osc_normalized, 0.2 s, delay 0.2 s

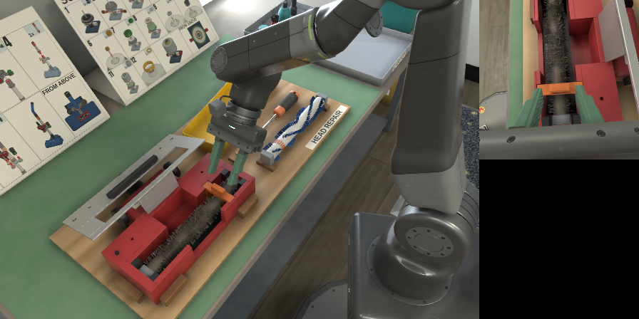R 461 -75 978, 25 52 -82, 90 -43 0, 43. Base. Camera 306 434 1600, 15 -66 -74, -98 -19 -3

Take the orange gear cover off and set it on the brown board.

[0.014, 0.025, -0.062, 0.000, 0.000, 0.000, 0.22, 0.000, 0.000, 0.000]
